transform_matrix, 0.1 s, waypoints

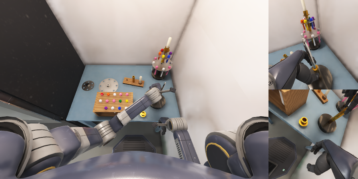R 213 -191 63, -42 1 -91, 91 0 -42, 41, tips 15 19 124, 24 75 126, 7 74 125, -10 40 66, -22 39 60. L 451 -191 153, 2 -40 -92, -100 -3 -1, 32, tips 16 -23 125, 24 -71 126, 6 -71 125, -10 -41 58, -22 -40 52. Base. Head 0 59. Camera 100 -1 786, 52 0 -86, 0 -100 0
right matrix: 0.005 0.907 -0.421 0.213 1.000 -0.002 0.007 -0.191 0.006 -0.421 -0.907 0.063; gripper: 0.041; thumb: 0.015 0.019 0.124; index: 0.024 0.075 0.126; middle: 0.007 0.074 0.125; ring: -0.010 0.040 0.066; little: -0.022 0.039 0.060
left matrix: 0.026 -0.999 0.022 0.451 -0.915 -0.033 -0.402 -0.191 0.402 -0.010 -0.915 0.153; gripper: 0.032; thumb: 0.016 -0.023 0.125; index: 0.024 -0.071 0.126; middle: 0.006 -0.071 0.125; ring: -0.010 -0.041 0.058; little: -0.022 -0.040 0.052
base: 0.000 0.000 0.000
head: 0.000 1.028

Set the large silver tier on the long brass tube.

right matrix: -0.005 0.905 -0.425 0.213 1.000 0.008 0.005 -0.190 0.008 -0.425 -0.905 0.063; gripper: 0.042; thumb: 0.015 0.018 0.124; ring: -0.010 0.040 0.065; little: -0.021 0.039 0.059
left matrix: 0.019 -1.000 0.020 0.452 -0.916 -0.025 -0.401 -0.183 0.402 -0.010 -0.916 0.164; gripper: 0.042; thumb: 0.015 -0.018 0.125; index: 0.024 -0.075 0.126; middle: 0.006 -0.075 0.125; ring: -0.010 -0.042 0.061; little: -0.022 -0.041 0.055
base: 0.001 -0.001 0.000
head: -0.005 1.025
